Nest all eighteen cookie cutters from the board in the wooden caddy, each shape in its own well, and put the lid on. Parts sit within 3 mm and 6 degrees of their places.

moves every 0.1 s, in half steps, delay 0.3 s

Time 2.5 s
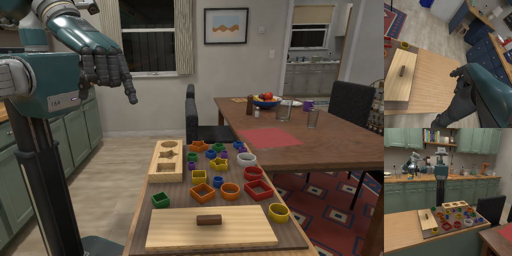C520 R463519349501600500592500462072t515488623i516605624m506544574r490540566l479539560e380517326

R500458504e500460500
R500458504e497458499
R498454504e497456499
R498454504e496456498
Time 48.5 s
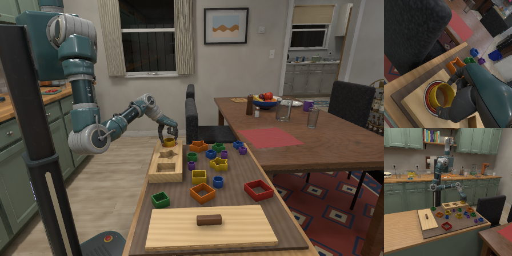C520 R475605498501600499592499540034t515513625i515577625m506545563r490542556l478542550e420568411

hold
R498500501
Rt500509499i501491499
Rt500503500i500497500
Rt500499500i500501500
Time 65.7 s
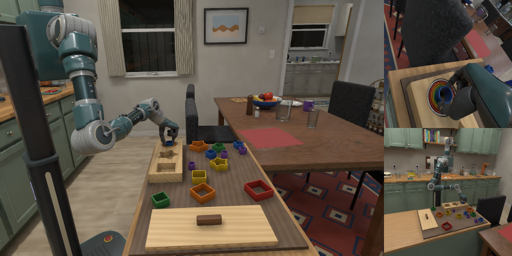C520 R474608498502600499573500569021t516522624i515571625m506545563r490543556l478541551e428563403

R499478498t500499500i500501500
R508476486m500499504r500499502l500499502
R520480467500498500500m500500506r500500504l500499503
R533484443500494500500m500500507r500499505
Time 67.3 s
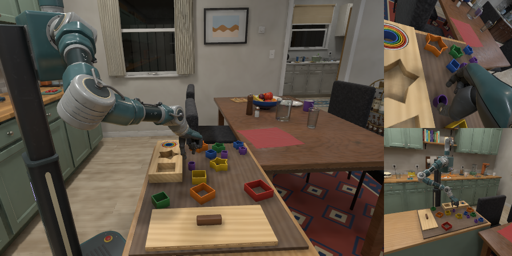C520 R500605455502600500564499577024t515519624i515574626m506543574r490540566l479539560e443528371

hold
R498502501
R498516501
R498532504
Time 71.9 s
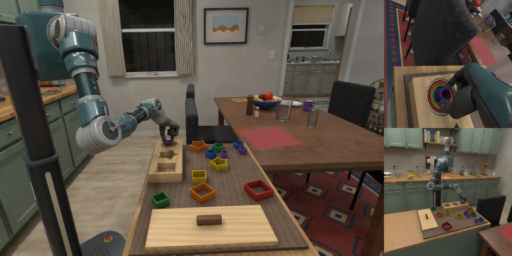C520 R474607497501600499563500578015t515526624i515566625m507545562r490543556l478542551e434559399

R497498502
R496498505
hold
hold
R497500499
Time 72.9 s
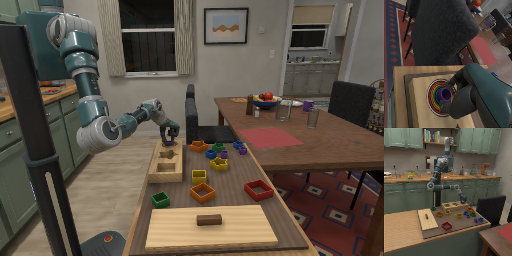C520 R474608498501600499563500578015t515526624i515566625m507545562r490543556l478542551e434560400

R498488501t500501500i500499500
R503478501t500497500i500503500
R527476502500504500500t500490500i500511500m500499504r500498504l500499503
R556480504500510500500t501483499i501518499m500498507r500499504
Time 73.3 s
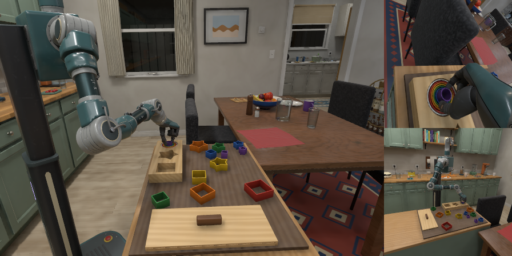C520 R474608498501600499563500578017t514525624i515568625m507545562r490543556l478542551e434560400

R586484507500516500500t501483500i501517500m500498508r500498507l501498506
R605490507500518500500t500489500i500510500m500499507l500499503
R612500507500520500500m500500505r500500504
R609510507499518498500t500499500r500500502l500500502
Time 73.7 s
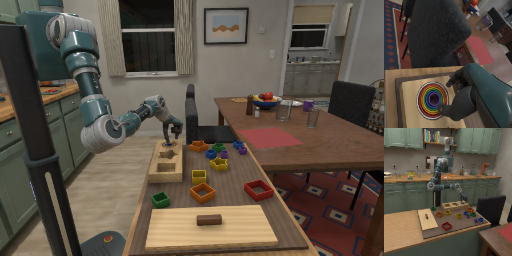C520 R480603498501600499566500575030t515516624i515578626m507544566r490542559l478541553e438559401

R586516507499514498500r500500502
R556516504502510499500
R526510501502506499500r500500502l500500502
Rr500499501
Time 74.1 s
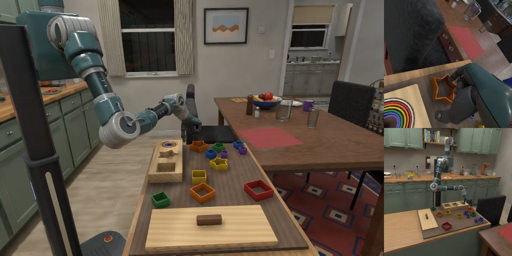C520 R504603499501600499575500566045t515505624i515588626m507543573r490541564l478540556e447559410

R497500499m500501501
Rl501500501
R497502499
R498514501
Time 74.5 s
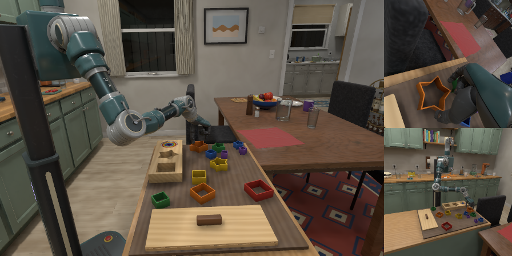C520 R512606499501600499579500562045t515506624i515588626m507543574r490541566l478539559e449559413

R499528503
R499532503
R498526501t500503500i500498500
R497514499t500509500i500492500
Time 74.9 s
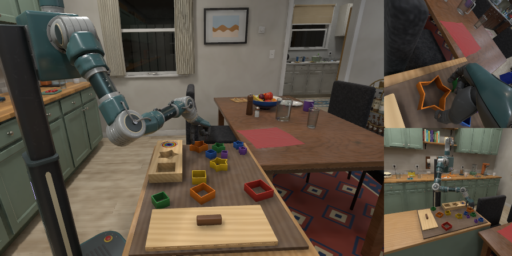C520 R512607499501600499579500562046t515506624i515588626m507544575r490540566l479539560e449560414

R497504499499500498500t500512500i500489500
Rt500501500i500497500
Rt500503500i501497500m500500499r500500499l500500499
Rt500508499i501493499m500500497r500500497l500500497
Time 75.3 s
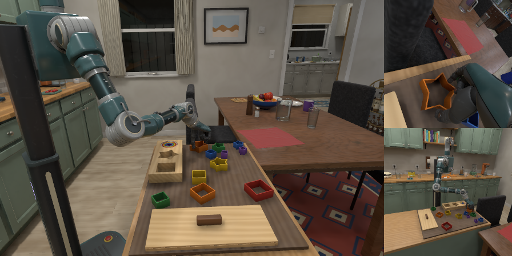C520 R513613500501600499579500562042t515508624i515585626m507544575r490540566l479539560e448561415

Rt500512499i501490499
Rt501511499m500500497r500500497
R497496499t501512499i501488499m500500497r500500497l501501498
R497486499m500500497l501501498
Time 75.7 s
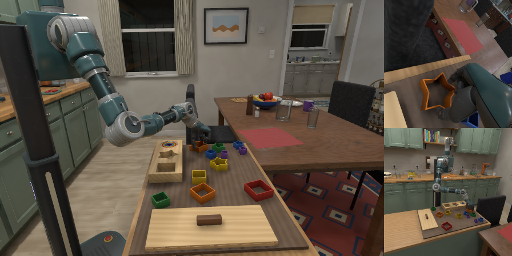C520 R513613500501600499579500562036t515512624i515581626m507544573r490540565l479540559e448561415

R497472499m500500497r500500497l501501498
R497458499m500500497r500500497l500500498
R495450499
R485456490500498500500m500500497r500501497l500500498
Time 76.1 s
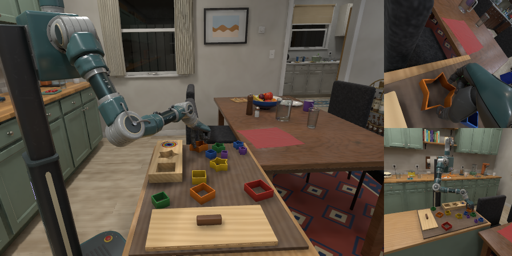C520 R513612500501600499579500562035t515513624i515581625m507544570r490540561l479540556e448561415

R471468475500494500500e503482458
R455478457500488500500m500500497l500501498
R440484443500484500500
R430490435500482500500m500501498r499501499
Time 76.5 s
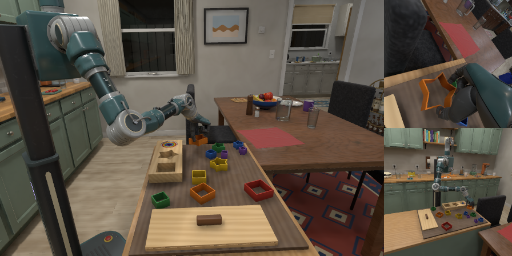C520 R512603499502600499578499562035t515513624i515581625m507544566r491540558l479540553e450559412

R426496432500480500500
R425500431499480503500
R425502431499480503500t502512499r500502499
R431504436500482500500
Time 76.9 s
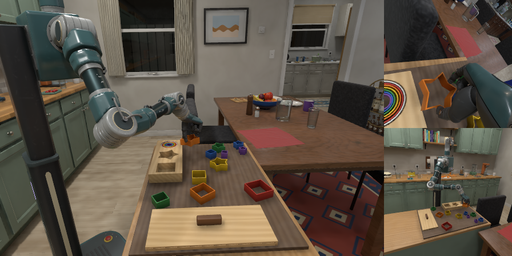C520 R500599488502600499571499570035t515513624i515581625m507544563r490541557l478541552e446552396

R440506447500486500500
R456506461500490500500
R471504475498492501500
R486502488
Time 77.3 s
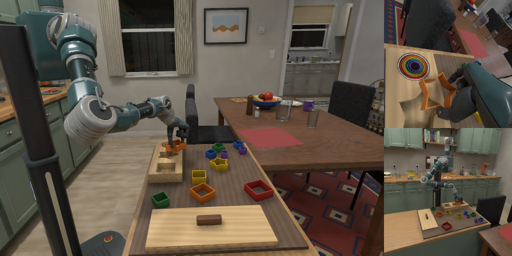C520 R485600473502600499560499580035t516513624i515581625m507545563r490543556l478541551e438540378

hold
hold
R499500503
hold
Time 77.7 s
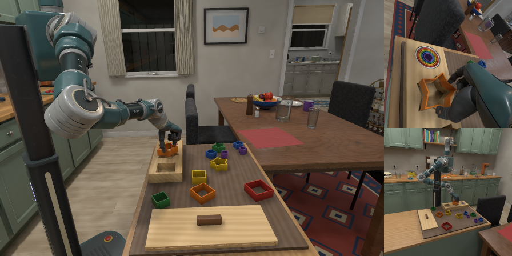C520 R478601467501600499555500583035t516513624i515581625m507545563r490543556l478541551e435534372

R502502503501498502500
R505502504
R504502502
R500504500
R498506501
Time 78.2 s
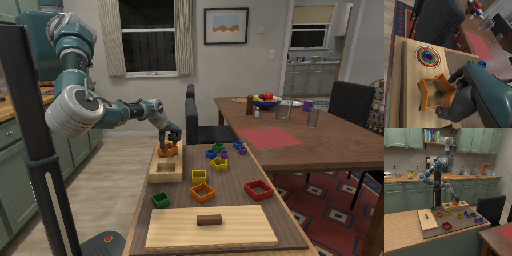C520 R478601467501600499555500584035t516513624i515581625m507545563r490543556l478541551e436534372

R497508502
R497514502
R497520502
R497522502
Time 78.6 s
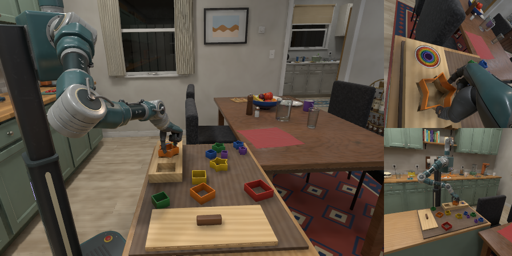C520 R479602467500600499554500584035t516513624i515581625m507545563r490543556l478541551e436534372

R498520501
hold
R498504501
hold
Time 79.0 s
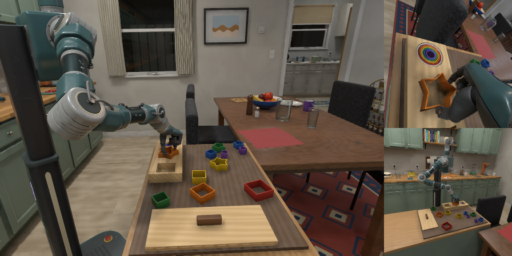C520 R478606467500600499554500584035t516513624i515581625m507545563r490543556l478541551e435536373

hold
Rt500509499i501491499
R498498501501498502500t500503500i500497500
Rt500499500i500501500
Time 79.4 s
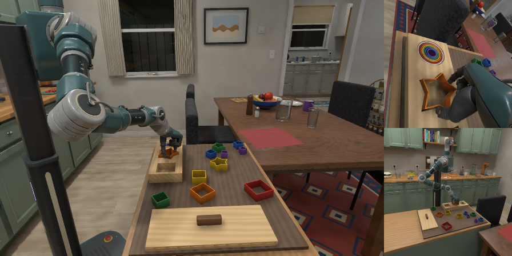C520 R479607467500600499554500584035t516513624i515581625m507545563r490543556l478541551e435537374

R498498501500500500500t500499500i500501500
R498490501t500498500i500502500
R500480500t500499500i500501500
R517478497500496500500t500499500i500501500
R540482492500490500500t500499500m500499503r500499502l500499502
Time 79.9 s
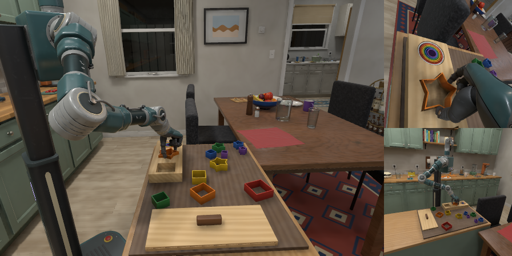C520 R479607467500600500554500584038t516512624i515582625m507545563r490543556l478541551e436536373

R569486486500484500500m500499507r500497503l500499504
R589490481500480500500t499499500m500498507r500498506l500499503
R595494483500478500500m500499507r500499504l501499505
R590496483499480498500m500500505e590418532
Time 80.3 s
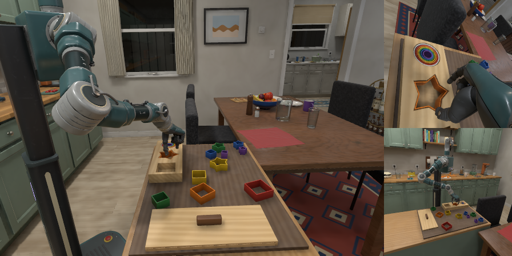C520 R483603466500600500551500586039t516510624i515583625m507545563r490543556l478541552e441530372

R589498481499482498500r500500502l501499504e555460530
R588500480499482498500r500500502l500500502e521512523
R588502480501480497500r500500502e503550524
R585508482502478499500m500500501r500500502l500500501
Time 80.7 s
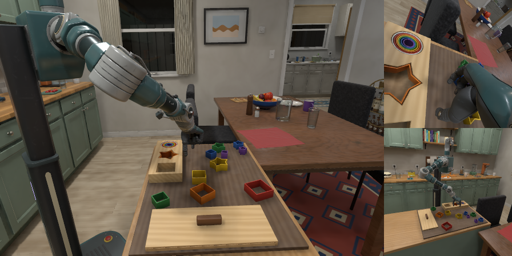C520 R503602462500600499537501593039t515510624i515584625m507543572r490541561l479540557e463512376

R584514484502478499500r500500502
R568516489500482500500r500500502
R546514491499486498500
R523506495
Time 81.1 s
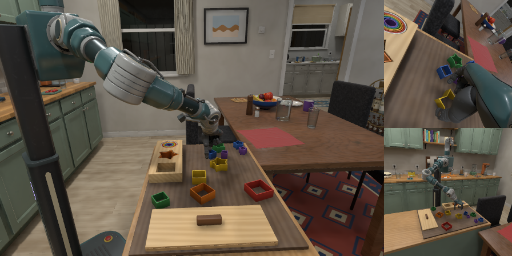C520 R523603457501600499524501597039t515510624i515584625m507544574r490540564l478539559e466519382

R505500497
hold
hold
R500514500
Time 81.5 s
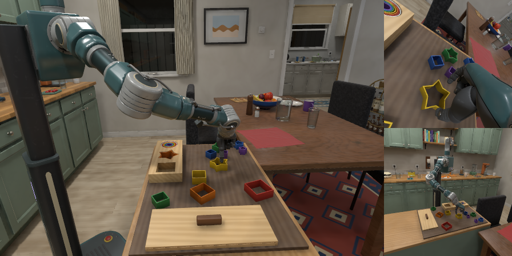C520 R534606455501600500514500599039t515510624i515584625m507544574r490540566l479539560e468529391

R503530501
R500532500
R497524499t500502500i500497500
R497512499t500508500i500492500
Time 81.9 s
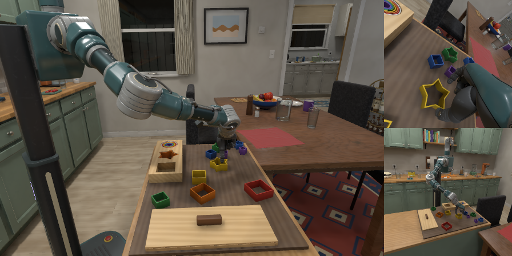C520 R534607455501600499514500599039t515510624i515584625m507544574r490540566l479539560e468529392

Rt500511500i500488500
Rt500511500i500493500
Rt500499500i500499500
Rt500502499i500495499m500500499l500500499
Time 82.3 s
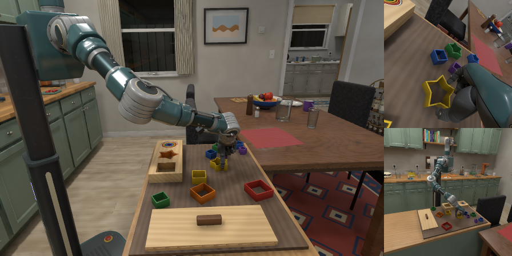C520 R535612455501600500514500599036t515512624i515581625m507544574r490540566l479539560e467533395

Rt501506499i501490499m500500497r500500497l500500497
Rt501511498i501489498l501500497
R496496500m500500497
R496486500t500513498i501489498m500500497r500500497l501501498
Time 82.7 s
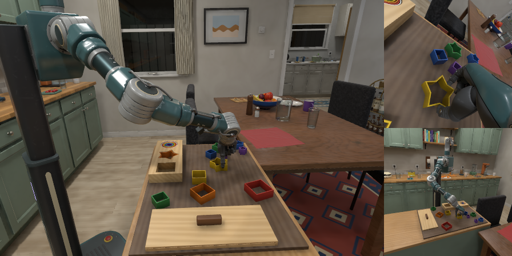C520 R535612455501600499514500599030t515515624i515576625m507544574r490540566l478539559e467533395

R497472499i501488498m500500497l501501498
R498458501m500500497r500500497l500500498
R494450501m500500497r500500497l500500498
R477454505500504500500
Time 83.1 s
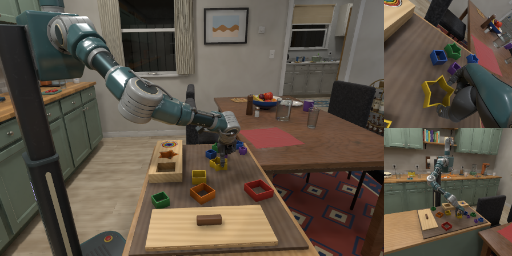C520 R535611455501600499514500599029t515516624i515575625m507544570r490540562l479540556e467533394

R455466506500510500500t501512499m500500497r500501497l500501498e493452457
R426478512500516500500e491436450
R405484517500522500500m500500497l500501498
R402490519500522500500m500501498r499501499
